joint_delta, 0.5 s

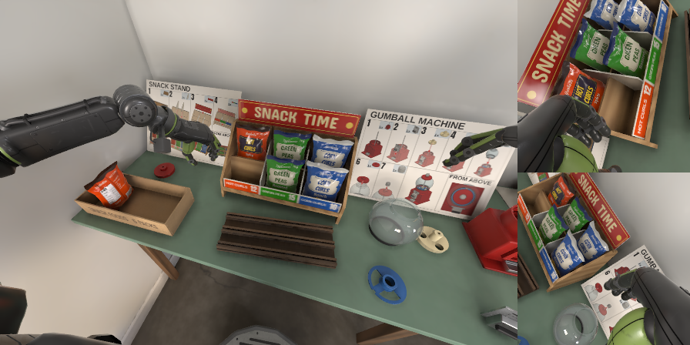R joints 111 85 -77 120 -77 81 -169, 377 -322 337, 0 1 -100, 89 46 0, 96, tips 15 -12 123, 21 106 124, 4 106 125, -13 107 122, -28 104 102. L joints 97 63 -93 106 91 -54 -11, 507 239 200, 12 10 -99, -62 78 0, 37, tips 15 -21 124, 21 -73 126, 4 -73 126, -12 -74 122, -27 -76 109. Torso joints 461. Base. Head 9 45. Camera 102 12 582, 70 11 -71, 16 -99 0

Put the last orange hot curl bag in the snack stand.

R500499500499500501500500 L476605531374694376041501t500500500i500500500m500500500l500500500 B500500500
